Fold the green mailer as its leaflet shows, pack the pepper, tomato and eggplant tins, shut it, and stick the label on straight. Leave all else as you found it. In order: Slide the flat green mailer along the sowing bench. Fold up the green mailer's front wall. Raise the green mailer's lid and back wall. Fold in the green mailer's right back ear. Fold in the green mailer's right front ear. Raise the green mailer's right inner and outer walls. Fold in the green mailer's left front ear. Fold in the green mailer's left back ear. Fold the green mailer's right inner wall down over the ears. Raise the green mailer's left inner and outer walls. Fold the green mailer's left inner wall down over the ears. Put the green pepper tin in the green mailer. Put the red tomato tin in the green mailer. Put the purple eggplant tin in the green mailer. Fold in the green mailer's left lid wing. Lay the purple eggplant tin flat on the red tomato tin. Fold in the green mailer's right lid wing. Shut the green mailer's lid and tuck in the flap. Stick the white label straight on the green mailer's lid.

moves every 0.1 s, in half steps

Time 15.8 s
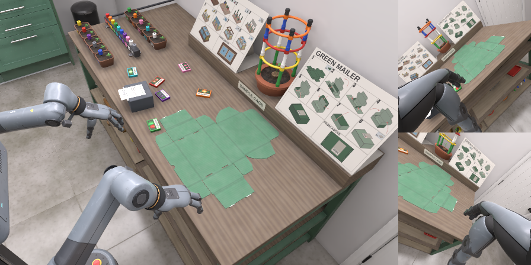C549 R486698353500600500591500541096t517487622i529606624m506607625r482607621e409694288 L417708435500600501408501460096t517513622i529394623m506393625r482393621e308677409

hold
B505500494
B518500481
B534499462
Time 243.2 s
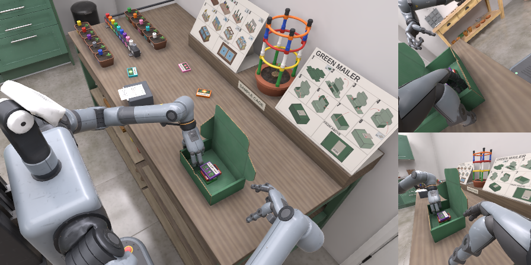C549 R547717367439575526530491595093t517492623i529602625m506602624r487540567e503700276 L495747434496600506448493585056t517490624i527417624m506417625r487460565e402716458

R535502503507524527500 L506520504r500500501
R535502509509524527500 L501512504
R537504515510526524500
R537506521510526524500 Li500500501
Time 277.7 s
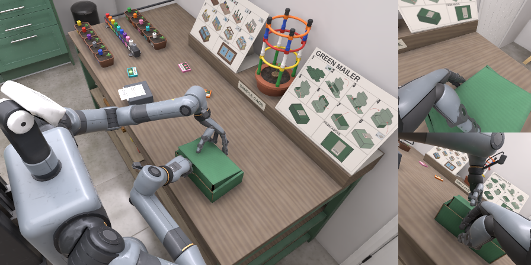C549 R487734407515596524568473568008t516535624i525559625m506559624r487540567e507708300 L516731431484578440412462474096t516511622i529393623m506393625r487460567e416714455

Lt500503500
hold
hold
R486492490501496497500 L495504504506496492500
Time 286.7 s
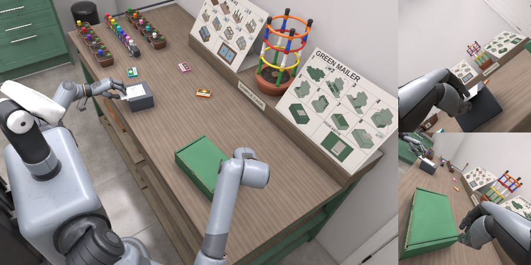C549 R536713398501599517502483598008t516535624i525559625m506559624r487540567e501716300 L415732512566571527435571473010t517466624i525441625m506439626r487460566e346730411

Lt500493499i500501499
Lt500496499i500503499m500504499
Lt501494498i500506498m500506498r500500499
Li499507498r500500497
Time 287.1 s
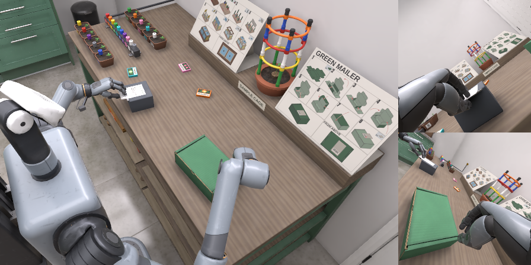C549 R536713398501599517501483598008t516535624i525559625m506559624r487540567e501716300 L415732512566570527435571473005t517463624i524442625m506440625r487460566e346730411

Lt501494498i500505499
L503504501498500501500r500500497
L501502502r500500497
L500490500i500505498r500499498
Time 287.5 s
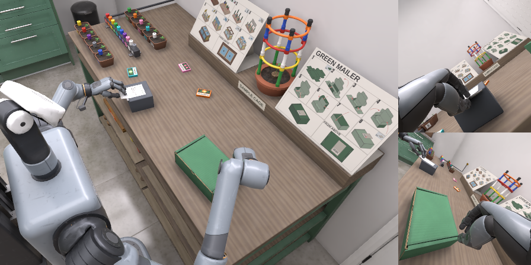C549 R536713398501599517502483598008t516535624i525559625m506559624r487540567e501716300 L415731512566570527435571473002t517461623i524443625m506441625r487460562e346730411

L498474501t500495499i500505498m500505498r500499498
L497460499t501494498i500506498m500504498r500499498
L495452497t500494498r500499497
L495438497t500494498i500505499m500503499
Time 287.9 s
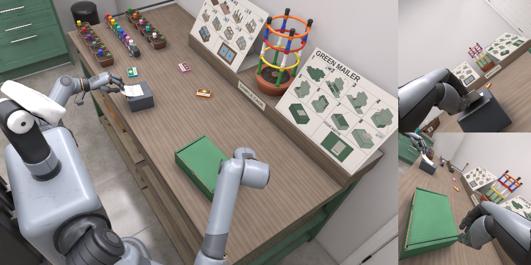C549 R536713398501599517502483598008t516535624i525559625m506559624r487540567e501716300 L415723512565571526435571473000t517459622i524446624m506445623r487458559e344728413

L496426499r500499498e477480518
L498422501t501494498r500499498e476478523
L500426500e482480523
L500454500t501493497
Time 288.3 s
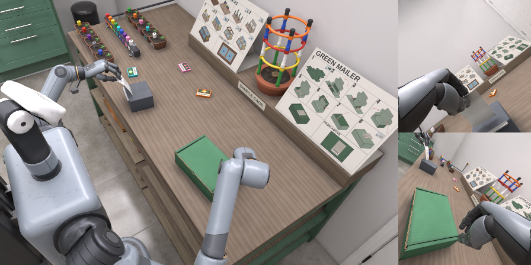C549 R536713398501599517502483599008t516535624i525559625m506559624r487540567e501716300 L415707512565571527434570473000t517459623i524446624m506445624r486457557e339724417

L500484500
hold
L500500500
L505500496
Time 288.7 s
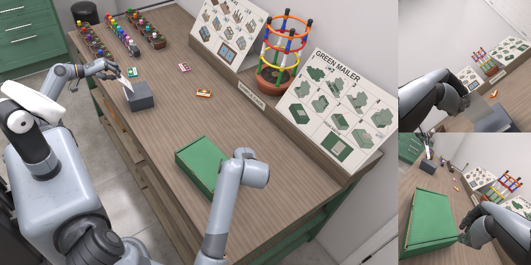C549 R536713398501599517502483599008t516535624i525559625m506559624r487540567e501716300 L415706512565571526435571473000t517459622i524446624m506445624r486457556e339723418

L538498476497496505500
L576498457493492511500
L597496450492488513500
L602494457494488513500e512504523
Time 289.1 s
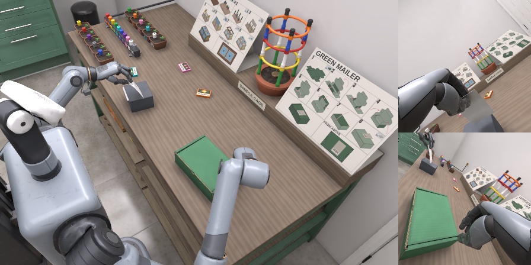C549 R536713398501599517502483599008t516535624i525559625m506559624r487540567e501716300 L431706503558577527431564465000t517459622i524446624m506445624r486457556e337722418

L604494475494490513500e540516550
L609494492493490511500e562522570
L609496492493490511500e575522572
L609496484494490513500e581520565
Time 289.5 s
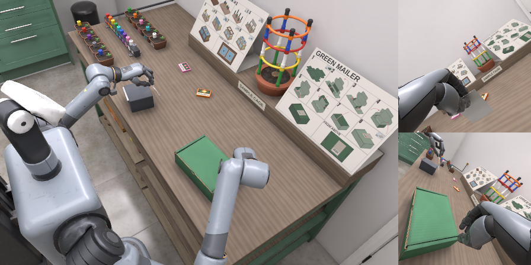C549 R536713398501599517502483599008t516535624i525559625m506559624r487540567e501716300 L454705500550583526429556457000t517459622i524446624m506445624r486457556e349726431

L604494471496490512500
L602494457495490510500t500493498i500505498m500502500
L596496446495492510500
L591496439496492508500
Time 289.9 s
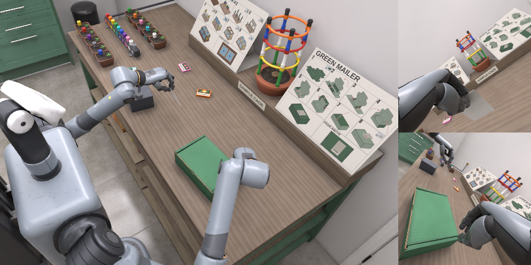C549 R536713398501599517502483599008t516535624i525559625m506559624r487540567e501716300 L475704490541587526428549450000t516459622i524447624m506445624r486457556e367728442

L584496431496492506500
L578498425497494505500
L572500419499494503500
L568502414500494500500
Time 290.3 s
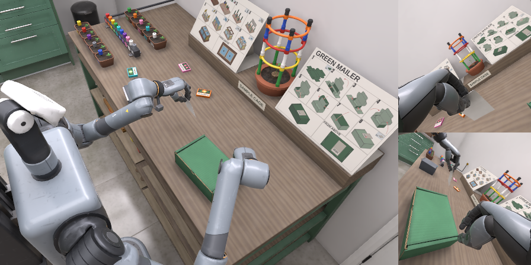C549 R536713398501599517502483599008t516535624i525559625m506559624r487540567e501716300 L491704474537589527430546445000t516459623i524447624m506445624r486457556e385730445

L562502409503496495500
L555504407504498492500
L548506404505498490500
L542508401506498487500
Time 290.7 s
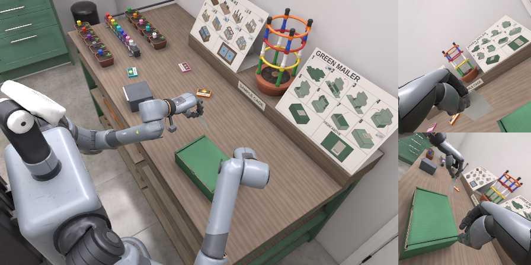C549 R536713398501599517502483599008t516535624i525559625m506559624r487540567e501716300 L503705453542585531435552445000t516459623i524447624m506445624r486457556e396732440

L535510397508498485500e525512468
L528510395509498484500e521512470
L531510399509498484500e527510468
L541510404509498484500e537506466
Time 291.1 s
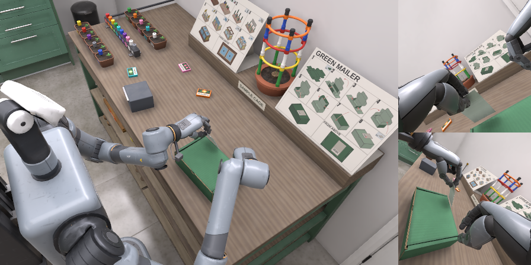C549 R536713398501599517502483599008t516535624i525559625m506559624r487540567e501716300 L510707431551577537443563448000t516459623i524447624m506445624r486457556e402735433

L553510406509500482500e545502466
L553510414508500485500e548500467
L533504447505500490500
hold
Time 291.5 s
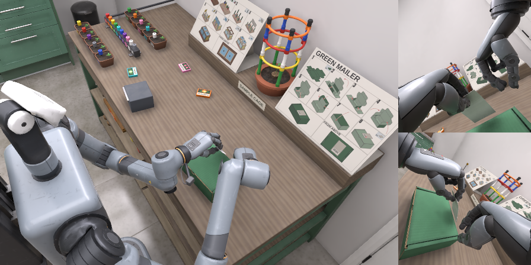C549 R536713398501599517502483598008t516535624i525559625m506559624r487540567e501716300 L519708417558570542450571451000t516459623i524447624m506445624r486457556e412735426

L498500501
hold
hold
hold
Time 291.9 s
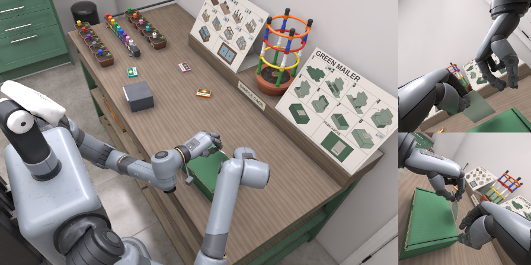C549 R536713398501599517502483599008t516535624i525559625m506559624r487540567e501716300 L519708417558570541449571451000t516459623i524447624m506445624r486457556e411735426

L489518493503496503500
R497500505 L478534486504494505500m500503498
R487504525496496499500 L475540481503494503500
R477510546491490499500 L475540481503496503500
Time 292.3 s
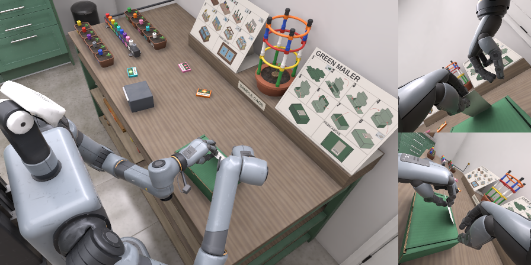C549 R535713402501599515499485599008t516535624i525559625m506559624r487540567e502716302 L514715414555571545449571451000t516459623i524447624m506445624r486457556e408737425

R473514558489488499500e514490552 L476538485
R470514561489488499500 L481534487
R471514558489488499500 L485528488
R472512556489490498500 L488526489
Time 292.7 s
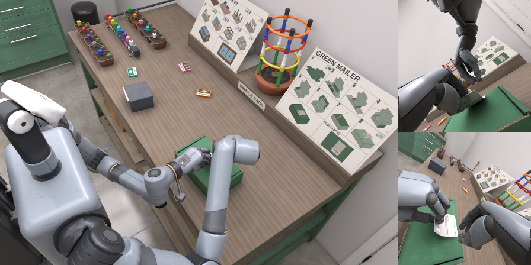C549 R529717414500600506490494599008t516535624i525559625m506559624r487540567e504713313 L510722411554571545449571451000t516459623i524447624m506445624r486457556e403738424

R471514556489490498500 L489522491
R472514554489490499500 L492520494
R484508533494492500500 L495514497
R495502510
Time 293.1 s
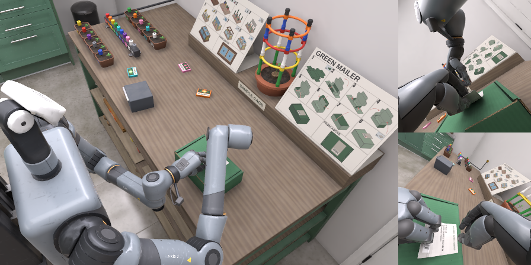C549 R524719423501600500484500599008t516535624i525559625m506559624r487540567e506709323 L509726410554571545449571451000t516459623i524447624m506445624r486457556e400739424

hold
hold
hold
hold
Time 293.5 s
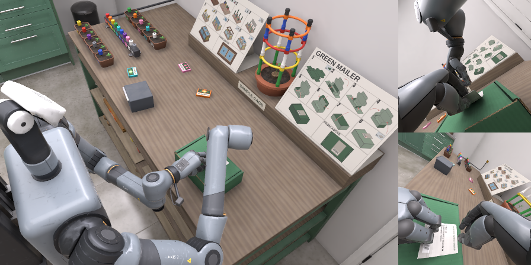C549 R524719423500600500484500599008t516535624i525559625m506559624r487540567e506709323 L509726410554571545449570451000t516459622i524447624m506445624r486457556e400739424

L501498502e504496505
L501496502e504496507
L500498500
hold
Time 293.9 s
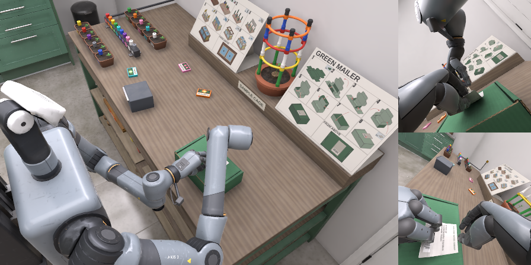C549 R524719423500600500484500599008t516535624i525559625m506559624r487540567e506709323 L509725410554571545449571451000t516459622i524447624m506445624r486457556e401738425

hold
L501500497
L503500495
L502500493500502500500
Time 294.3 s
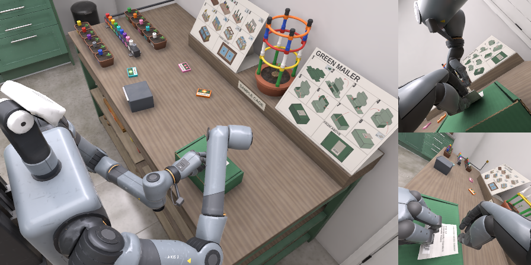C549 R524719423500600500484500599008t516535624i525559625m506559624r487540567e506709323 L509725410554571545449570451000t516459622i524447624m506445624r486457556e401738424

L502500493
L501500496500502500500
hold
hold
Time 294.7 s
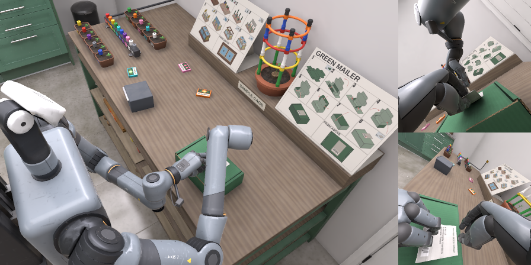C549 R524719423500600500484500599008t516535624i525559625m506559624r487540567e506709323 L510725409555571545448571451000t516459622i524447624m506445624r486457556e401738424

R497514497 L500502500
R493528492
R492536490 L500502500
R493534492
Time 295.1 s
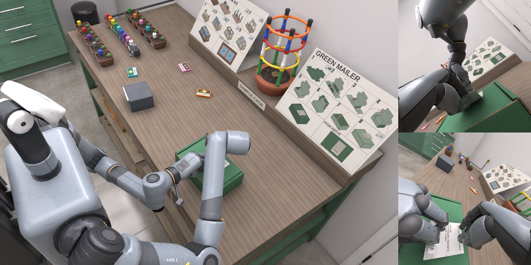C549 R523725421500600500484500599008t516535624i525559625m506559624r487540567e504712321 L510726409555571545448571451000t516459622i524447624m506445624r486457556e401738424

R494530494
R496526495
R499520496
R499516498
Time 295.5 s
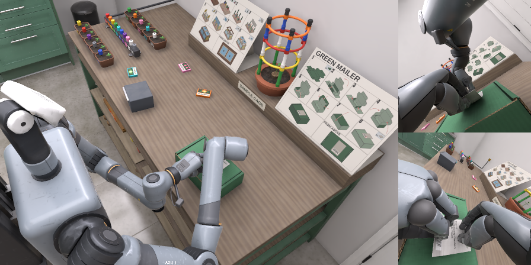C549 R522730420500600500484500599008t517535624i525559625m506559624r487540567e503714318 L510726409555571545448570451000t516459622i524447624m506445624r486457556e401738424

R498510501
hold
R500508500
Lt501494498i500505498m500502500
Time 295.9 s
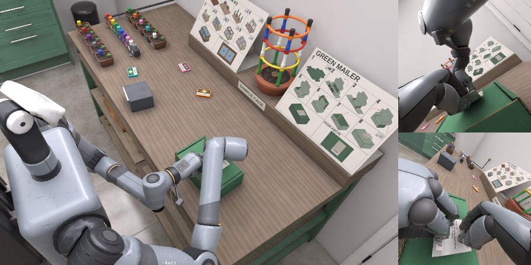C549 R522730420501600500484500599008t516535624i525559624m506559624r487540567e502715318 L509726409555571545448571451000t516459622i524447624m506445624r486457556e401738424

Lt501495499i500504499m500501500
Rt501499499 Lt500498500i500501500
Lt500501500i500499500m500500499
Rt501499500 Li500499500m500498500
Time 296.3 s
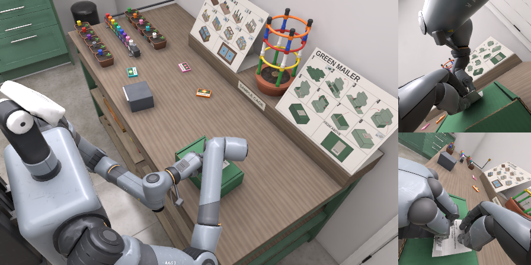C549 R522730420501600501484500599008t517534623i525559624m506559624r487540567e502715318 L509726409555571545448571451000t516460623i524446624m506445624r486457556e401738424

Lt500502500i500498500
Rt500504499i500498499m500499499r500500499 Lt500503500i500497500m500497500
Rt501509498i500496499m500496499r500500497 Lt500507500i501493500m500494500r500501502
Rt501511497i500495499 Lt500510500i501492500m500494500r500501505
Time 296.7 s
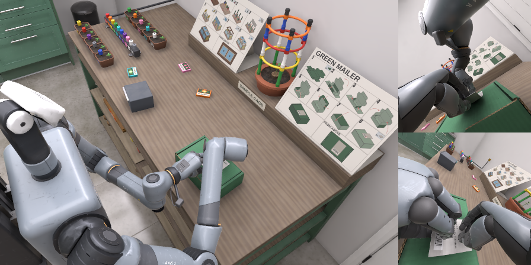C549 R522730420501600500484500599001t517539622i524556623m506556623r487540565e502715318 L509726409555571545448571451008t516465623i525441624m506440624r487458558e401738424

Ri500497499m500497499r500500497 Lt501510500r500502506
Rt500503499r500500497 Lt501508500m500498500r500502506
Rt499492503i500505502m500504502r500500503 Lr500501505
Ri501506502 Lt501503501m500499501
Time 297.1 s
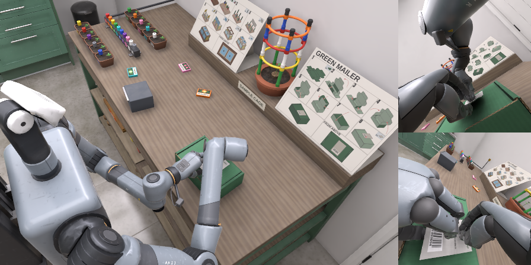C549 R522730420500600501484499599000t517540622i524556624m506556623r487540565e502715318 L510726409555571545448571451020t517474623i525436624m506437624r487460565e401738424

Rt499492502i501507502 L497500499r500500502
Rt500493501m500503501 L491498492t501501501
Rt500494501i500504501m500503501 L485498486t501499500
Rt500495501m500503501 L480498484t500497500
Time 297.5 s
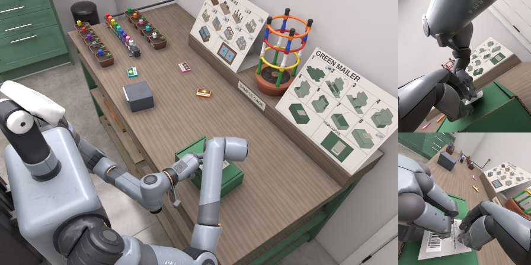C549 R522730420501600501484499599007t517535623i525559624m506558624r487540567e502715318 L507726407555571544448571451022t518474624i525436624m506436625r487460566e400739424

Rm500503501 L480500484t499496500
Rt499496501i500503501 L480500484
L477500482
L476498481
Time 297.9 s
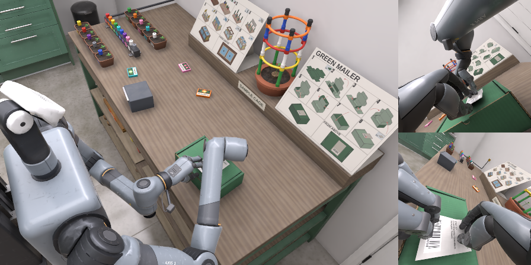C549 R522730420501600501484499599010t517533624i525560625m506559624r487540567e502715318 L502725403555571544448571451018t517471624i525436624m506436625r487460566e398740422

Rm500502501 L479498482
L487500487
Ri500502501
Rt500498501
hold
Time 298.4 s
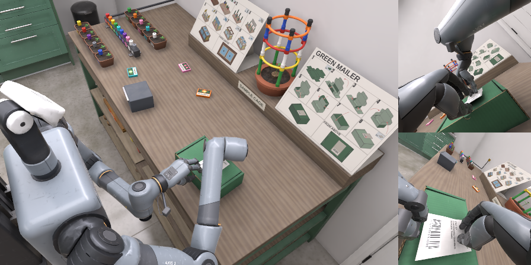C549 R522730420501600501484499599010t517533624i525560625m506560625r487540567e502715318 L500725401555571544448571451018t517471624i525436624m506436625r487460566e396740421

Rt500499501i500502501 L501500502
Rm500501501
Ri500501500 L495494516498504507500
Rt499499500 L487480542491510518500e483494525
R500502500 L481470561485516524500e476492534
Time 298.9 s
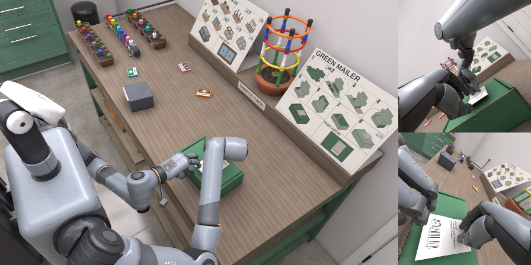C549 R522730420501600501484499599010t517534624i525561625m506560625r487540567e502715318 L498722406551577539440564451018t517471624i525436624m506436625r487460566e394740423

R499488498i500499499 L480472566483522525500e470490537
R490480491t500500499m500500501 L487478568484524522500
R476482479t501501499m500499499 L499482566486526520500
R469496472 L502486567486528515500
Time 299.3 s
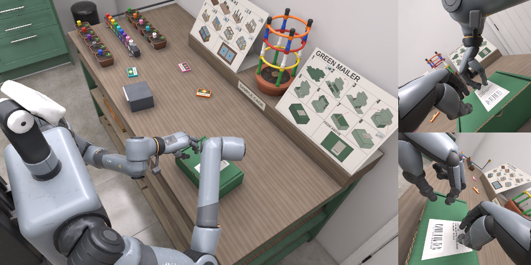C549 R519727417501600500484500599009t517534623i525560624m506560625r487540567e502715316 L496718420543588520422547458018t517471624i525436624m506436625r487460566e389737432

R476508479m500499499 L497490571486530515500
R483518489 L483492573486530515500e461470553
R492520494 L469492572486530515500e455474541
R497516497 L461492572486530515500e458484520
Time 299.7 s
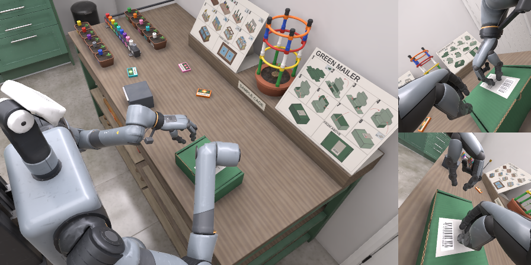C549 R516730415500600500484500599009t517534623i525560624m506559624r487540567e500718313 L491717436535594503410534474018t517471624i525436624m506436625r487460566e381732442

L461492577486530513500e465482522
R499496498 L459492584487532513500e469474532
R497482499 L454494589489532512500
R489476491 L451494593489530512500
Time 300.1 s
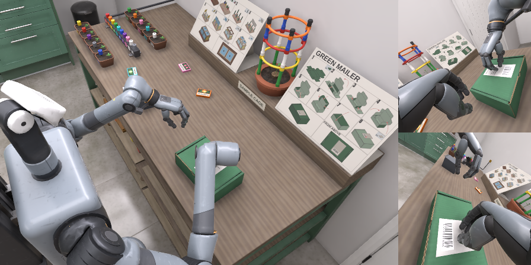C549 R515728414500600500484500599008t517534623i525560624m506559625r487540567e501717313 L481716454524596488403523493018t517471624i525436624m506436625r487460566e374726447

R474484479 L451494591489530512500
R468496475 L462492568492524509500
R475510477 L481496532
R484518484
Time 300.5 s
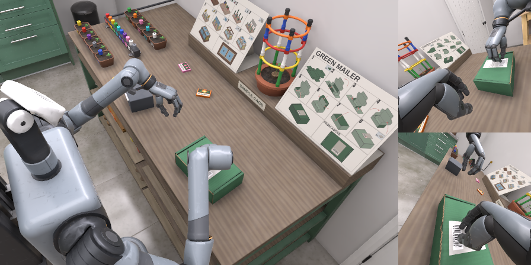C549 R509728409501600500484500599008t517534623i525560624m506559625r487540567e499719308 L475715465517597481402518505018t517471624i525436624m506436625r487460566e373721453

R493520492
R497516499
hold
hold
hold
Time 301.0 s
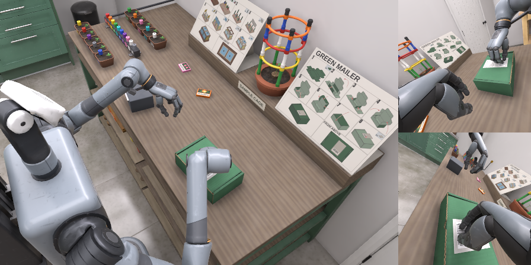C549 R509731409500600500484500599008t517534623i525560624m506559624r487540567e498720307 L475715465516597481402518505018t517471624i525436624m506436625r487460566e373721453

Rt500501500
R500498500
R500474500
R501448497
R511438488502502499500
